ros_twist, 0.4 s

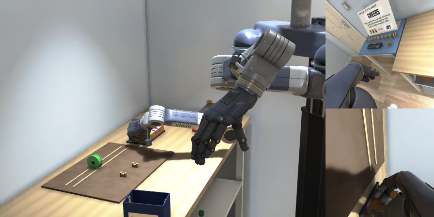R 388 -574 33, -43 -59 -68, 81 -59 0, 22, tips 17 28 124, 24 66 125, 6 66 125, -10 40 66, -22 39 60. L 533 361 338, 0 0 -100, -100 0 0, 96, tips 15 12 123, 21 -106 124, 4 -106 125, -13 -107 122, -28 -104 102. Base. Camera 964 1091 682, -37 -89 -28, -92 39 -3

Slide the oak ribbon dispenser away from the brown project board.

right_twist: {linear: {x: -0.033, y: -0.055, z: 0.001}, angular: {x: 0.00, y: 0.00, z: 0.00}}
right_gripper: {position: 0.023}
right_thumb: {thumb_x: -0.003, thumb_y: -0.001, thumb_z: -0.001}
right_index: {index_x: 0.000, index_y: 0.000, index_z: 0.000}
right_middle: {middle_x: 0.000, middle_y: 0.000, middle_z: 0.000}
right_ring: {ring_x: 0.000, ring_y: 0.000, ring_z: 0.000}
right_little: {little_x: 0.000, little_y: 0.000, little_z: 0.000}
left_twist: {linear: {x: 0.000, y: 0.002, z: -0.001}, angular: {x: 0.00, y: 0.00, z: 0.00}}
left_gripper: {position: 0.096}
left_thumb: {thumb_x: 0.000, thumb_y: 0.000, thumb_z: 0.000}
left_index: {index_x: 0.000, index_y: 0.000, index_z: 0.000}
left_middle: {middle_x: 0.000, middle_y: 0.000, middle_z: 0.000}
left_ring: {ring_x: 0.000, ring_y: 0.000, ring_z: 0.000}
left_little: {little_x: 0.000, little_y: 0.000, little_z: 0.000}
cmd_vel: {linear: {x: 0.000, y: 0.000}, angular: {z: 0.000}}
